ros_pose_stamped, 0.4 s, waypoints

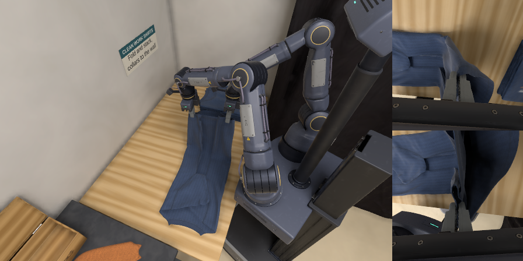R 364 8 262, -4 21 -98, 47 -86 -21, 3. L 517 97 262, -3 -10 -99, 48 -87 7, 4. Base. Camera -66 596 980, 51 -45 -74, -70 -71 -5
right_pose: {position: {x: 0.3641, y: 0.0078, z: 0.2617}, orientation: {x: -0.963, y: -0.245, z: -0.005, w: 0.109}}
right_gripper: {position: 0.0033}
left_pose: {position: {x: 0.5172, y: 0.0971, z: 0.2620}, orientation: {x: 0.968, y: 0.247, z: -0.028, w: 0.045}}
left_gripper: {position: 0.0036}
base: {forward: 0.0000, left: 0.0000, turn_left: 0.000}

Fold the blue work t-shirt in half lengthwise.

right_pose: {position: {x: 0.3350, y: 0.0637, z: 0.3000}, orientation: {x: -0.960, y: -0.246, z: 0.024, w: 0.135}}
right_gripper: {position: 0.0000}
left_pose: {position: {x: 0.4869, y: 0.1546, z: 0.3012}, orientation: {x: 0.966, y: 0.246, z: -0.036, w: 0.076}}
left_gripper: {position: 0.0000}
base: {forward: 0.0000, left: 0.0000, turn_left: -0.001}
